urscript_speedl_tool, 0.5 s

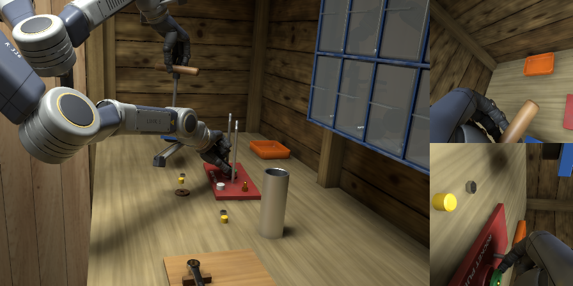R 55 339 953, 74 67 11, -14 0 99, 18, tips 15 24 124, 15 69 125, 7 45 63, -10 42 56, -22 41 51. L -100 93 1050, 0 100 0, -59 0 -81, 19, tips 16 -25 125, 22 -64 125, 5 -54 126, -13 -54 122, -28 -57 109. Base. Camera 377, 1 27 96, 100 -5 0

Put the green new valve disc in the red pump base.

speedl(in_tool([0.007, 0.000, 0.005, 0.00, 0.00, 0.00]), a=5) # right
rq_move(215) # right
set_thumb([-0.001, -0.016, 0.003]) # right
set_index([-0.002, 0.012, 0.003]) # right
set_middle([0.000, 0.000, 0.000]) # right
set_ring([0.000, 0.000, 0.000]) # right
set_little([0.000, 0.000, 0.000]) # right
speedl(in_tool([0.000, 0.000, 0.000, 0.00, 0.00, 0.00]), a=5) # left
rq_move(244) # left
set_thumb([0.000, 0.000, 0.000]) # left
set_index([0.000, 0.000, 0.000]) # left
set_middle([0.000, 0.000, 0.000]) # left
set_ring([0.000, 0.000, 0.000]) # left
set_little([0.000, 0.000, 0.000]) # left
set_base([0.000, 0.000, 0.000])
